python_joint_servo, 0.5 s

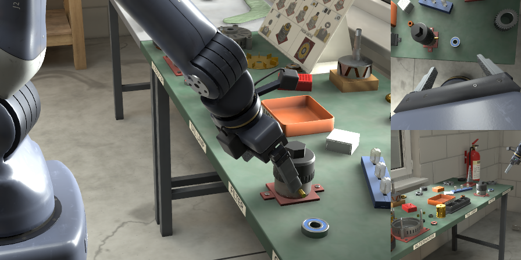R joints 21 22 115 49 28 100, 459 -65 164, 47 20 -86, 33 -94 -4, 100. Torso joints 462. Camera 121 -892 649, 23 87 -43, 97 -26 0
arm.servo_j([0.358, 0.391, 2.011, 0.850, 0.489, 1.749])
arm.gripper.move(0.100)
torso.move(0.462)

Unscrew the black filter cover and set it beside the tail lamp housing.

arm.servo_j([-0.012, 0.588, 1.628, 0.146, 0.715, 2.685])
